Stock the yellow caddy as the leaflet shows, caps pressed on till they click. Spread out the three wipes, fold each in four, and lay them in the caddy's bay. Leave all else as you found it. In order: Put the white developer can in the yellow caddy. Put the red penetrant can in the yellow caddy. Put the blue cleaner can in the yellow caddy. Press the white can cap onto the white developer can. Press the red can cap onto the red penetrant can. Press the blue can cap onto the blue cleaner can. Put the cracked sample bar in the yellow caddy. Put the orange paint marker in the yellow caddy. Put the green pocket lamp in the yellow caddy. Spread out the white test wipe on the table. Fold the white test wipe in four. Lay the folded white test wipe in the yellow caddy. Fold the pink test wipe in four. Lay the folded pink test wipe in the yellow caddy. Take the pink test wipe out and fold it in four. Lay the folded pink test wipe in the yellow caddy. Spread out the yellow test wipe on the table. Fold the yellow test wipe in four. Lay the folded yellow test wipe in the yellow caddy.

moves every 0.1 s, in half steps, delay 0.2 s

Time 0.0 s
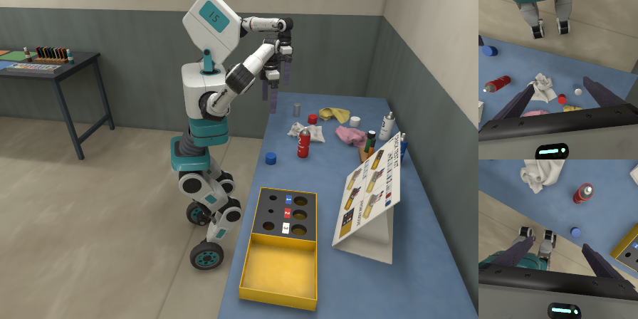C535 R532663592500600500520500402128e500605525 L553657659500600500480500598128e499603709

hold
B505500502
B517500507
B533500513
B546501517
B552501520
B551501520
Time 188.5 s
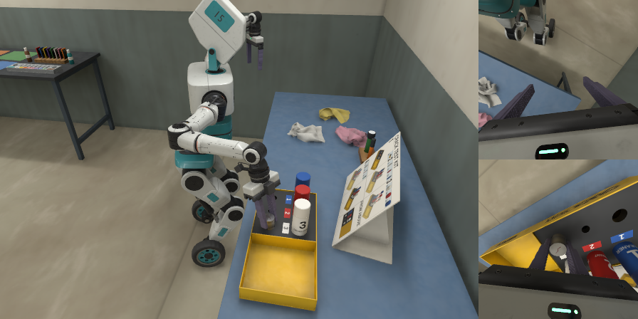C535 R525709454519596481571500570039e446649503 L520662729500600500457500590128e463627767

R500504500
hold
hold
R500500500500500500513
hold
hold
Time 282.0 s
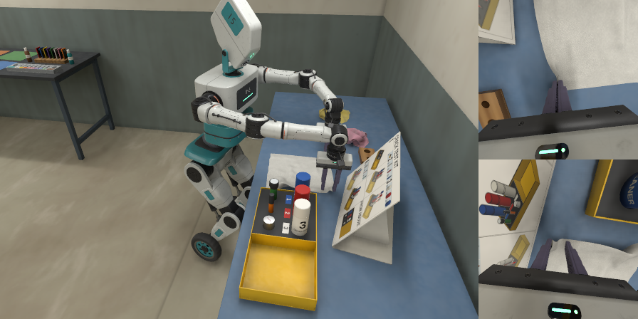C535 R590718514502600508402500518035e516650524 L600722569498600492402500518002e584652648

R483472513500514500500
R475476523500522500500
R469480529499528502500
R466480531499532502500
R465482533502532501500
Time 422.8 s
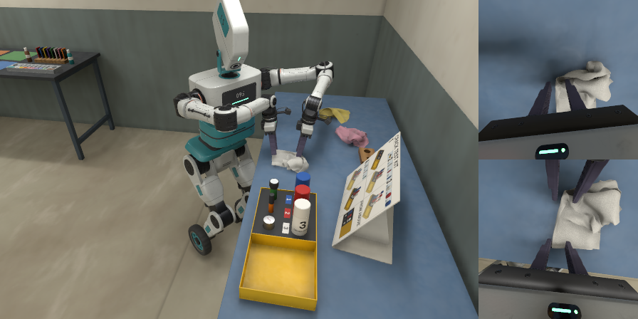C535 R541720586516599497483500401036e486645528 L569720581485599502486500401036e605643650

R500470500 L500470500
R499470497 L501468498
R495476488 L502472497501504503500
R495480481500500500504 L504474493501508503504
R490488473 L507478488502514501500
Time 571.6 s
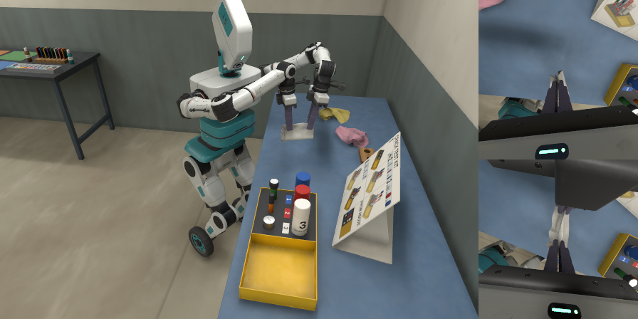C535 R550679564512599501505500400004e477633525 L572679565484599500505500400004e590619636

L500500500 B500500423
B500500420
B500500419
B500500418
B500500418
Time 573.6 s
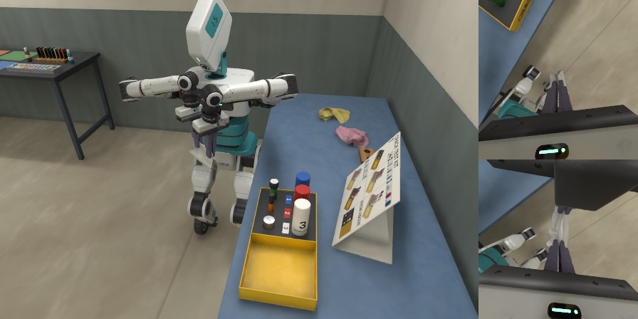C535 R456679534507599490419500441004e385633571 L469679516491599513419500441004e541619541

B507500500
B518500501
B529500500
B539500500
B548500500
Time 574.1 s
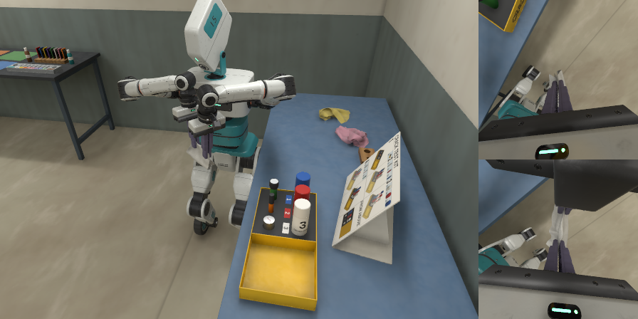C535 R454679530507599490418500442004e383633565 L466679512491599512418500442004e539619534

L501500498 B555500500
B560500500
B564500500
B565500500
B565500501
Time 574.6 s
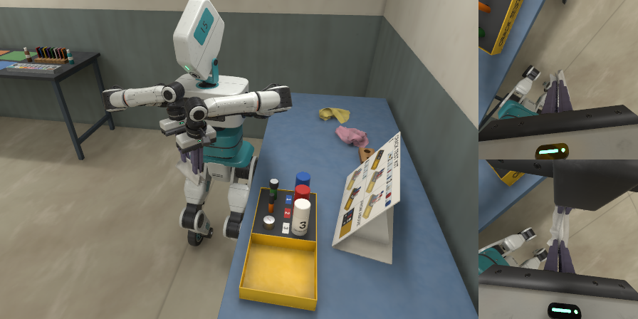C535 R447679505507599490418500442004e377633543 L459679487491599513418500442004e533619511

B563500501
B559500500
B553500500
B546500500
B537500500
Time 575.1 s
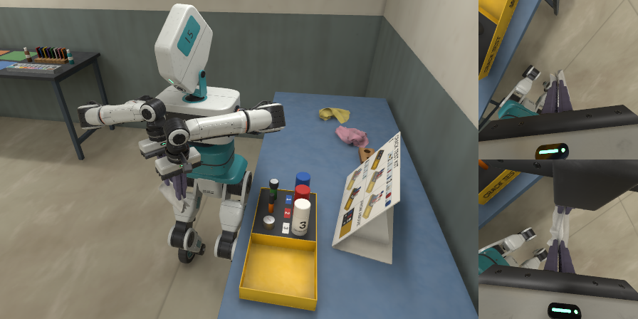C535 R437679468507599490418500442004e366633503 L449679450491599513419500442004e522619471

B527500500
B516500500
B506500501
B502500507
B503500517
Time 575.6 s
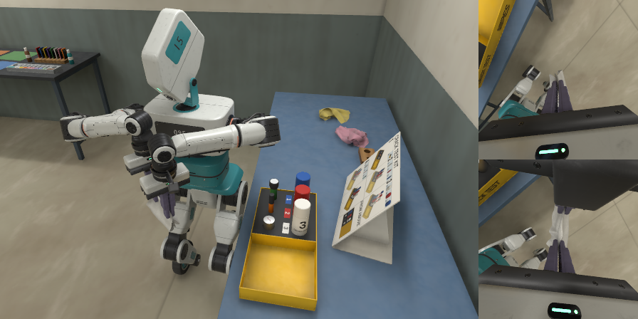C535 R432679452507599490418500442004e362633490 L445679434491599513419501442004e518619459

B507500529
B511500540
R503500499 L503500499 B514501549
L503500499 B516501557
B518501564
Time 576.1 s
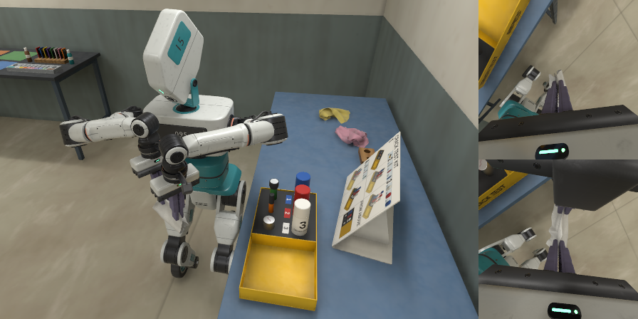C535 R442679448508599491425500434004e370633476 L456679431490599512425500434004e529619464

B519501570
B520501574
L502500501 B520501576
B520502577
B520502576
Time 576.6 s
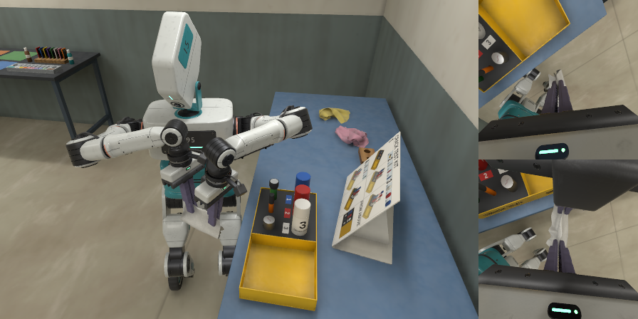C535 R469679439510599493444500417004e393632446 L487679426487599509445500417004e549619477

R502500501 B519501572
B518501567
B516501561
B514501554
L500500500 B512501545
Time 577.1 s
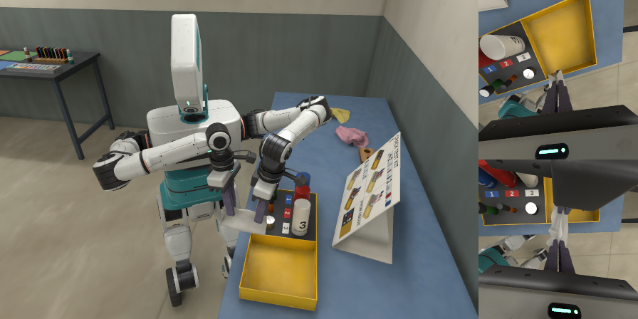C535 R499679437511599496469500405004e423632424 L519679430485599505469500405004e565619495

B509500535
R498500499 L498500499 B506500524
B503500513
R497500498 L498500499
hold
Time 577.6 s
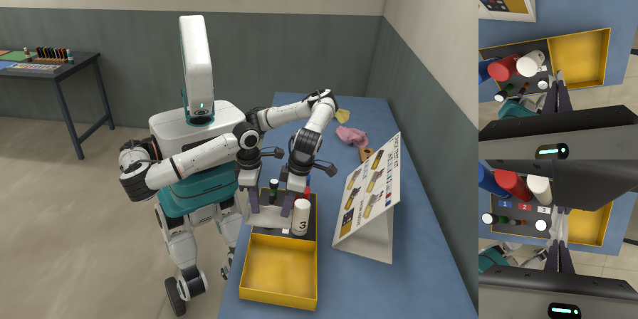C535 R513679439512599498483500401004e438633417 L535679436485599503483500401004e570619505

hold
hold
hold
L500500500
hold
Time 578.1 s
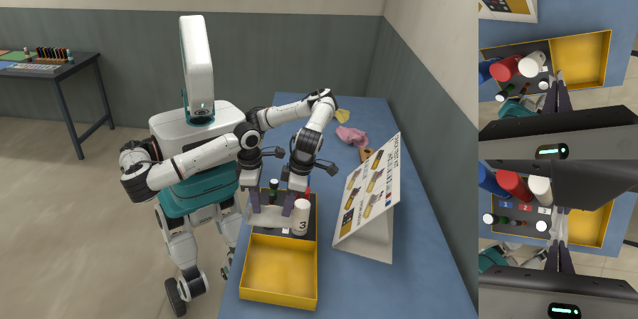C535 R513679439512599498483500401004e437633416 L535679436485599503483500401004e570619504

hold
R500500493 L500500493
R500502484 L500502484
R501506470 L500506472
R500508461 L500508461
R500508456500502500500 L501510454
R504510454 L502512453498502499500
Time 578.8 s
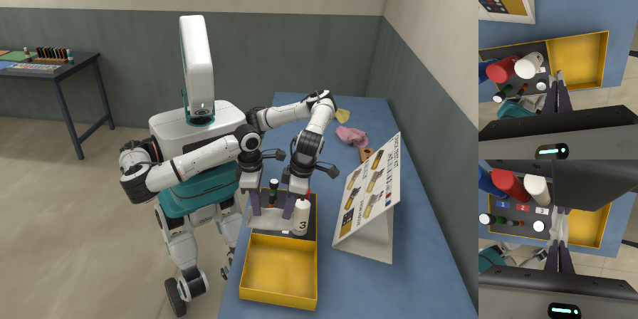C535 R513679436512599498483500401004e436633416 L535679432485599503483500401004e568620501

R508518458 L507518456
R512524463 L513522461
R516530465 L517528466
R520534470 L520534470
R521536473 L521538473
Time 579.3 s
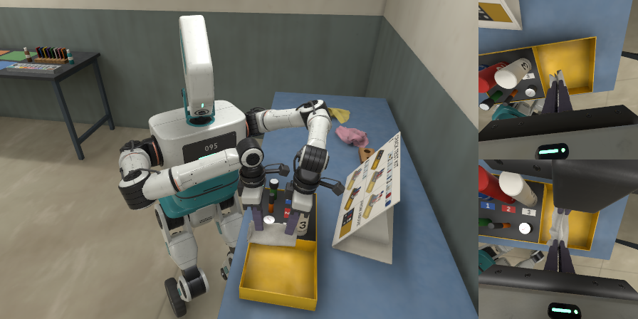C535 R515684423512599498482500402004e436638414 L537684419485599503482500402004e561626490

R520536474 L520538474
R515536479 L517536480
R511534485 L511534485
R506532494 L505532491
R503532499 L502532497
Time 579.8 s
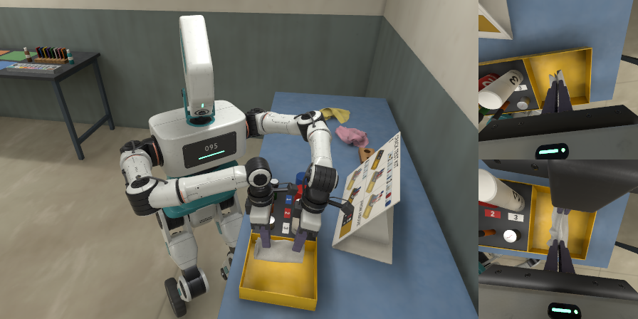C535 R520694416512599498482500402004e439643414 L542695413485599503482500402004e559632485

R500532500 L500532500
R500532500 L502530501
R501528498 L500528500
R500524500 L500526500
R499518502 L500518500
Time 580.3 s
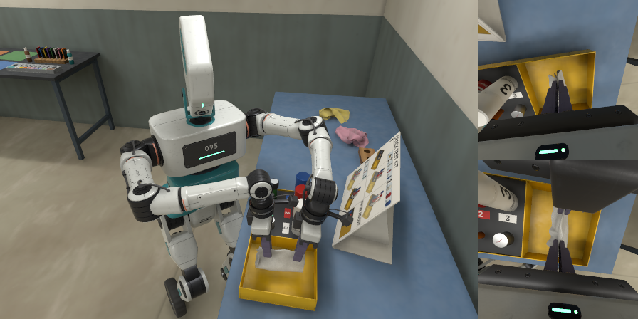C535 R521703416512599498482500402004e439648413 L542703412485599503482500402004e560636485

R500510500 L500510500
hold
hold
hold
R498506499 L500506500
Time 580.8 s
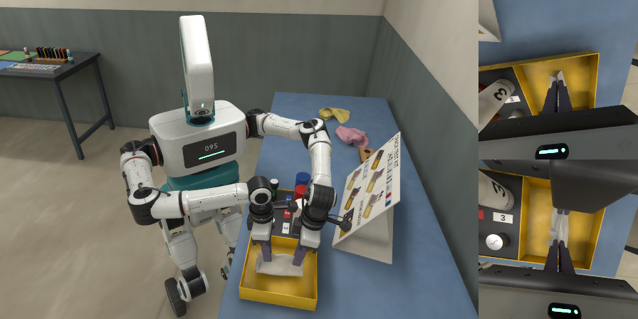C535 R521707416512599498482500402004e439649413 L542707412485599503482500402004e561637485

R498514499 L501514498
R499518495 L500518496
R498518492 L498518492
R499516490 L497514489
R498512487 L498512487
R498510487 L498512487
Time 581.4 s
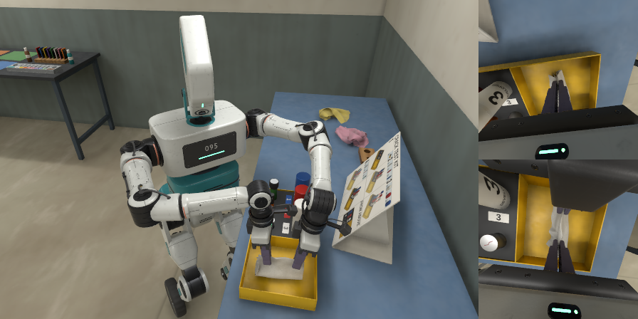C535 R521711415512599498482500402004e438651413 L542711411485599503482500402004e560640483

R498512487 L498512487
R497512489 L497512489
R497512494 L500512493
R499512502 L500512500
R502512508 L501512505
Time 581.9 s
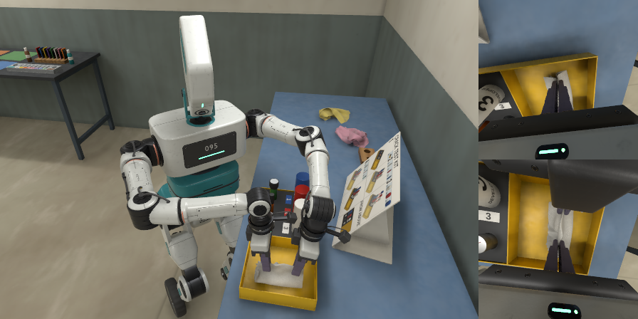C535 R520714411512599498482500402004e437653412 L541714408485599503482500402004e557642480

R502512508 L502512508
R502512508 L502512508
R501512505 L503512506
R500514504 L501514505
R500512504 L501512503
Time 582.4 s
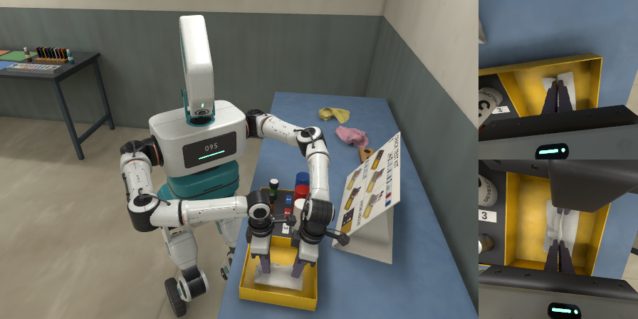C535 R521717413512599498482500402004e437654412 L542717409485599503482500402004e559643482

R499510502 L502510501
R500508500 L502506501
hold
hold
hold
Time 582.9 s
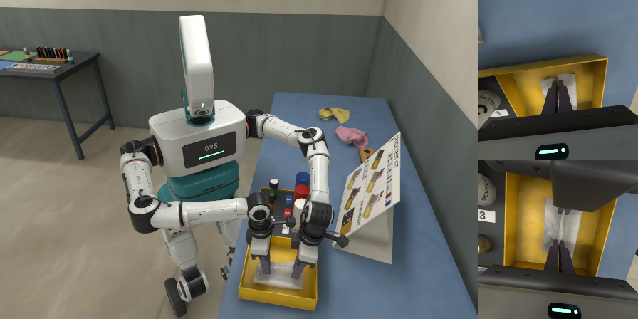C535 R521719414512599498482500402004e438655412 L542720410485599503482500402004e560644482

R498504499500500500510 L500500500500500500510
R498504499500500500509 L500500500500500500509
hold
hold
hold
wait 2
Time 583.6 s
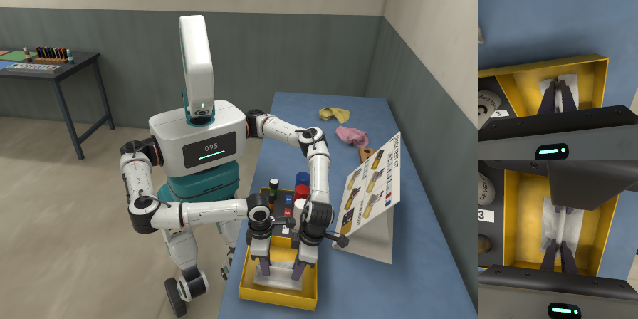C535 R520720414512599498482500402013e437656412 L542720410485599503482500402013e560644482

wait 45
R500502500 L500502500
L500504500
R500506500 L500506500
R501508498 L500506500
R501508498 L500506500
R500506500 L500506500
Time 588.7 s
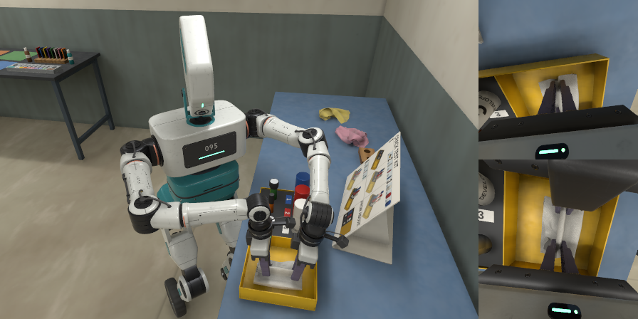C535 R520720414512599498482500402013e437656412 L542720410485599503482500402013e560644482

R500506500 L500506500
hold
hold
hold
R500504500500500500515 L500502500502500501515
hold
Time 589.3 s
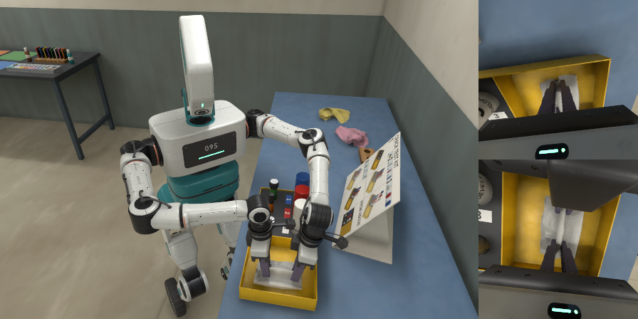C535 R521721414512599498482500402013e437656412 L542721410485599502482500402013e560645482

hold
hold
hold
R500504500
hold
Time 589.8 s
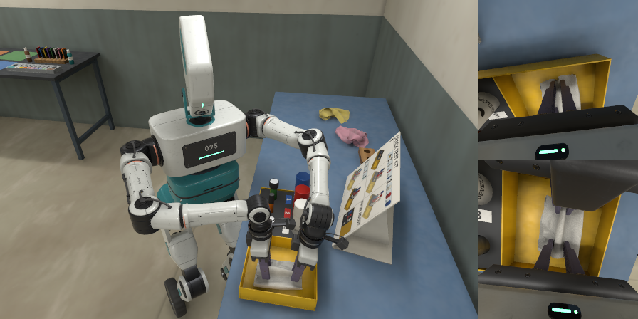C535 R521721414512599498482500402028e437656412 L542721410485599503482500402013e560645482

hold
R500504500500500500516 L501502498500500500516
hold
hold
hold
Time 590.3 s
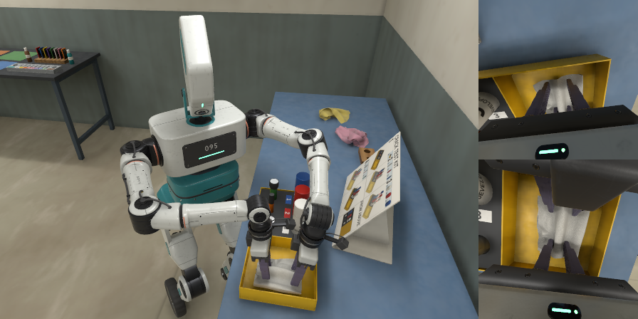C535 R521721414512599498482500402028e437656412 L542721410485599503482500402044e560645482

hold
hold
R500504500500500500516 L500502500500500500516
hold
hold
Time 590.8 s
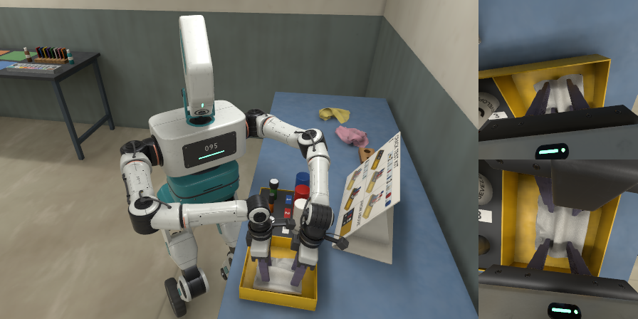C535 R521721414512599498482500402060e437656412 L542721410485599503482500402044e560645482

hold
R500504500500500500516 L500502500500500500516
hold
hold
hold
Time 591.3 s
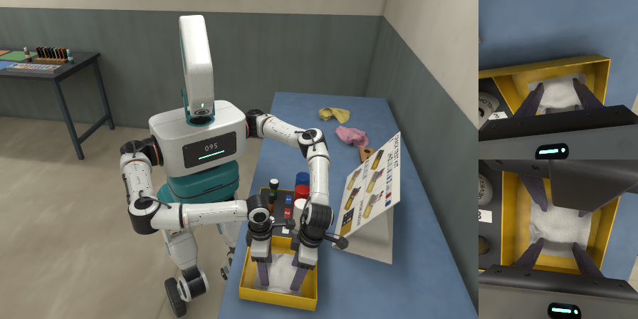C535 R521721414512599498482500402075e437656412 L542721410485599503482500402076e560645482

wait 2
R500500500 L500498500
R500492500 L500492500
R499482502 L500482500
R499474502 L500472500
R500466500 L500466500
R498462499 L499460497
R498456499 L498456496
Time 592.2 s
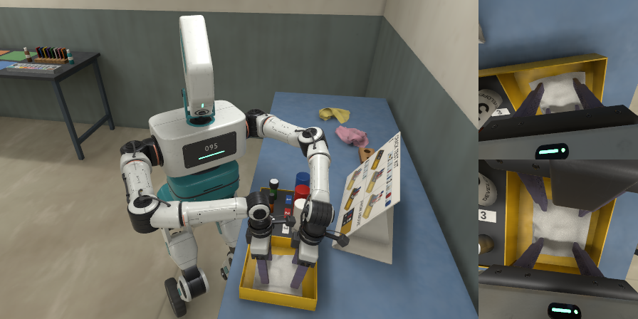C535 R520717414512599498482500402076e437654412 L542717410485599503482500402076e560642483

R498452496 L497452498
R497452498 L497452498
R498458499 L497460498
R498472499 L498472499
R498484499 L498484499
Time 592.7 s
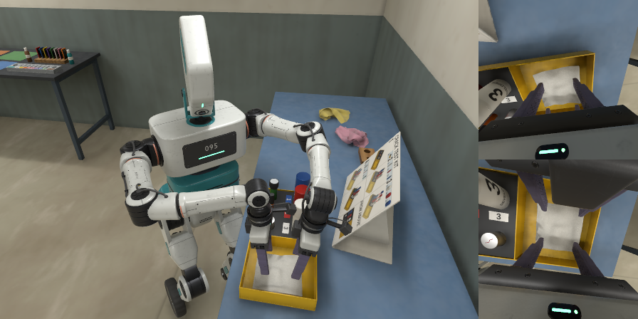C535 R520704413512599498482500402076e437648413 L541704409485599503482500402076e558637482

L500492500
R500498500
L500500500
hold
R500498500500500500466 L500500500500500500466
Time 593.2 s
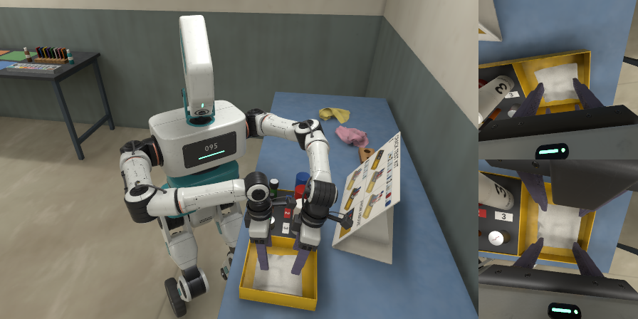C535 R520701413512599498482500402076e437647413 L541701409485599503482500402076e557636482

R496492500500504500500 L498492503500504500500
R490482501500510500500 L497482505500508500500
R484466504499518502500 L493466508498512499500
R477454507501526503500 L490454513499516497500
R470446508502530501500 L490446517499518497500
R467442509502532501500 L488442516499520497500e488464509
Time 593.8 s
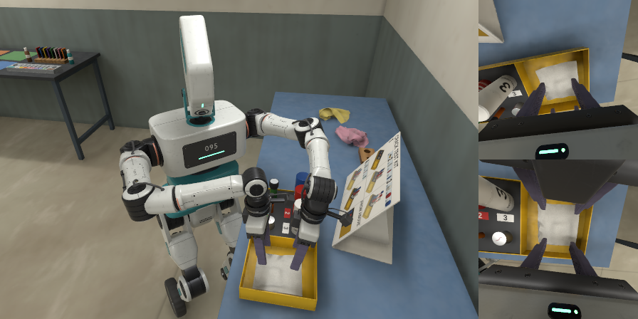C535 R517696414511599496472500404042e435643413 L540696411486599503475500403046e557633483

R467440509502532501500 L488440516499522497500
R470442508501530503500e484460507 L488440516499522497500
R473448507501528503500 L490448513499518497500
R475456506501524503500 L491456511499516497500
R484470504500516500500 L493470508501512498500
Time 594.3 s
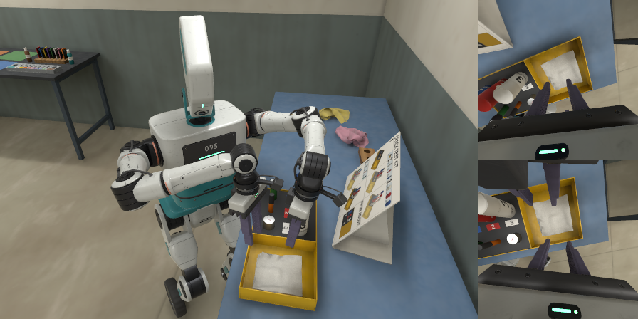C535 R508680416509599494445500416042e430633414 L537680415489599505457499410042e554624486

R492482502500510500500e490480506 L495484504501506498500
R496494500 L499494502
R498498499
R500500500 L500500500
hold
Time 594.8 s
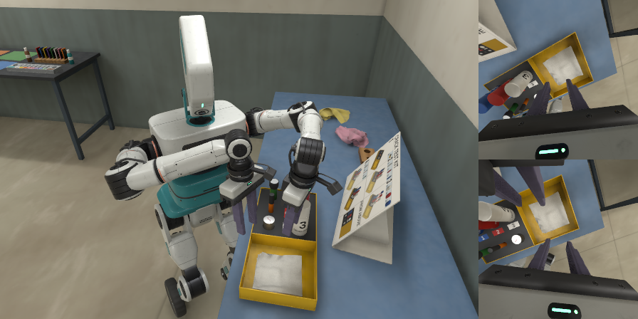C535 R505674417508599493436500423042e428629415 L536674416491599505450500413042e552622486

B500500499
B498500494
B496500484
B493500473
B490500462
R498500499 L498500499 B487501452
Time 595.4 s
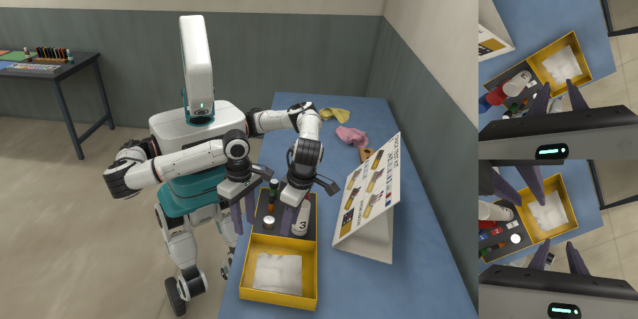C535 R503674416508599493434500425042e425629416 L533674415491599506449500414042e551622484

R497500501 B484501443
R497500501 L497500501500502500500 B483501436
L497498501 B482501430
B481501426
B480501424
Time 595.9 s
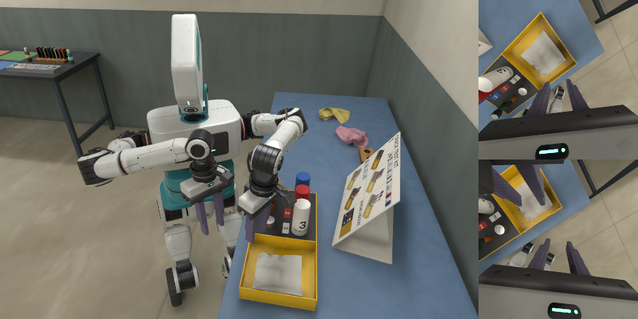C535 R474674417506599491419500441042e395629436 L503674409493599508431500428042e534622471

B479502423
L500500500 B479502424
B481501427
R500500500 B483501432
B484501438
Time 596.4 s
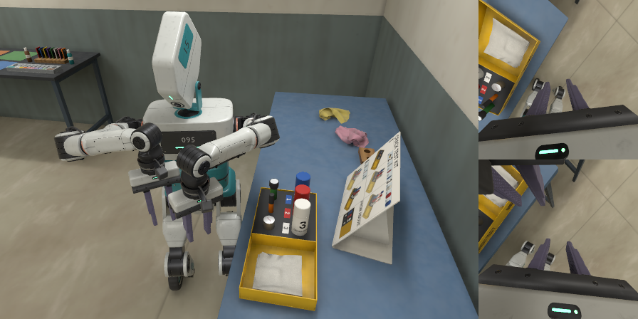C535 R438674427504599490406500467042e368629468 L464674411495599509413500451042e510622461

B485501446
B488501454
B491500464
B493500475
R501500498 L503500499 B496500487
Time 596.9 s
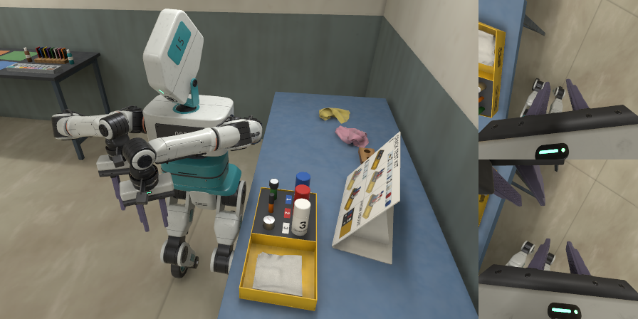C535 R414674440501599489401500487042e356629493 L436674419497599510404501471042e494622459

R505500499 L505500499 B497500496
R504500498 B492500500
B482500500
B471500500
B462500500
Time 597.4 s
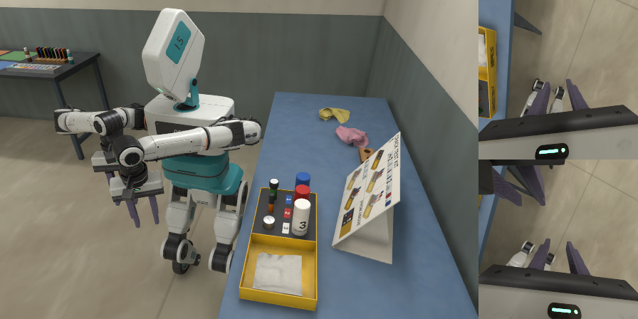C535 R411674444501599490400500491042e356629499 L433674423498599511403500474042e494622462

B454500500
B447500500
B441500500
B437500500
B434500500
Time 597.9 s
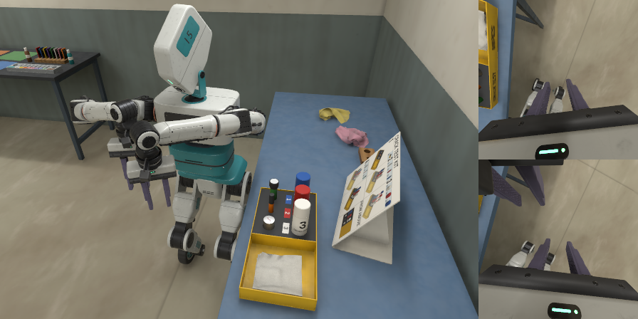C535 R418674468501599490400500491042e363629525 L439674447498599510403500474042e501622487

B433500500
B434500500
L500500500500498500500 B437500500
B440500500
B445500500
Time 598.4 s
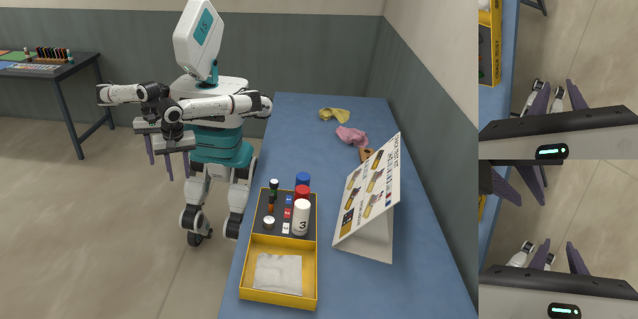C535 R428673504501599489400500491042e373629560 L449674482497599510403500474042e511622523

B451500500
B459500500
B468500500
B477500500
B487500500
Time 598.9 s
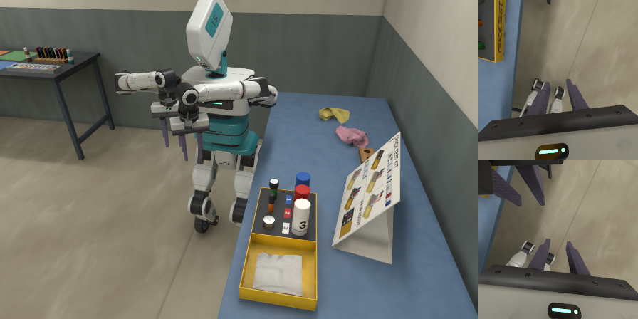C535 R435673530501599489400500491042e380629584 L457674508497599510404500473042e517622547

B496500501
B500500505
B501500511
B500500518
B499500524
